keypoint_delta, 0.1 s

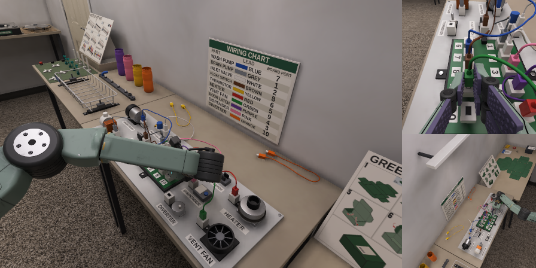R -104 516 576, -55 54 64, 75 -2 66, 12. Base. Camera 1450, 2 57 82, 100 -3 0

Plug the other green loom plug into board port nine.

R498507501512504508494504492 B500500500
